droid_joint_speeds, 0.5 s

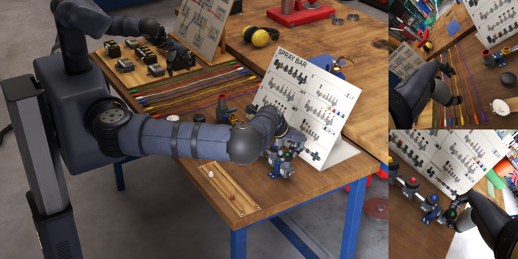R joints 96 47 -113 97 60 -45 56, 618 -216 957, 0 0 -100, 98 17 0, 26, tips 15 26 124, 24 67 125, 5 66 125, -10 43 56, -22 41 50. L joints 94 76 -91 124 60 -73 63, 496 327 1061, 0 0 -100, -98 -18 0, 60, tips 15 -9 124, 24 -84 125, 6 -85 126, -10 -40 66, -21 -39 60. Torso joints 738. Base. Camera -232 -1348 1985, 35 76 -55, 89 -45 -5

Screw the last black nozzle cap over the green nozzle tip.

[-0.15, -0.51, 0.18, -0.26, -0.08, -1.34, 1.81, 0.88, 0.000, 0.000, 0.000, 0.000, 0.000, 0.000, 0.000, 0.000, 0.000, 0.000, 0.000, 0.000, 0.000, 0.000, 0.000, -0.02, 0.00, -0.01, 0.00, -0.02, 0.02, 0.01, 0.37, 0.000, 0.000, 0.000, 0.000, 0.000, 0.000, 0.000, 0.000, 0.000, 0.000, 0.000, 0.000, 0.000, 0.000, 0.000, 0.008, 0.000, 0.000, 0.000]
